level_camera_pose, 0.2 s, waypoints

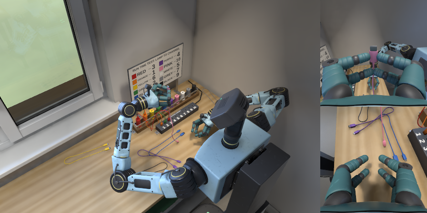R 196 1219 1010, -61 71 -35, -50 0 87, 21, tips 18 -19 131, 19 19 131, -19 18 131, -19 -18 131. L 35 809 918, 86 0 51, 51 0 -86, 10, tips 19 13 108, 19 -14 109, -19 -7 109, -19 6 109. Base. Camera 1294, -1 70 71, 100 2 0
R549805502439571465450500587021t500500500i500500500m500500500r500500500 L509702479586500551551500414010t500500500i500500500m500500500r500500500 B500500500

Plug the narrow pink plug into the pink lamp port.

R549805502439571465450500587022i500501500m500501500 L502705475587500550550500413000t500498500i500503498m500504498r500496497
